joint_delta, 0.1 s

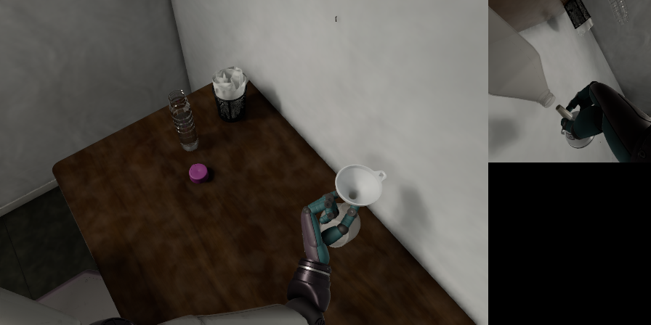R joints 50 102 36 43 72 76 117, 725 -220 203, 96 0 29, 0 100 0, 4, tips 15 35 124, 16 62 125, 7 45 63, -10 42 56, -22 42 51. Torso joints 763. Camera 408 -361 851, 26 43 -86, 83 -56 -3

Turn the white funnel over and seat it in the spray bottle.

R491504484487517509501497t502510497i501489497m500499501r500501500l501500500 T499
